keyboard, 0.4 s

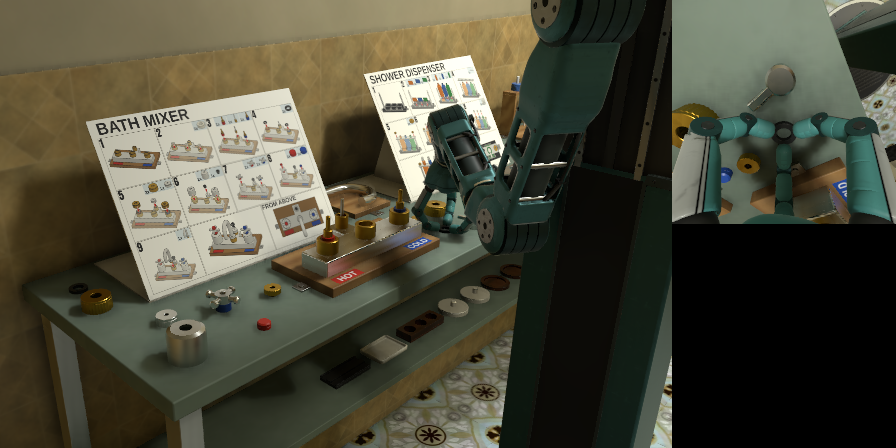R 225 526 1250, -1 100 0, -30 0 -95, 24, tips 0 -20 135, 17 10 136, -17 10 136. Base. Camera 526, 0 38 92, 100 -1 0

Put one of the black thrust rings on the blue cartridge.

> a13 r50 s8 q1 x15 thumb 0 1 0
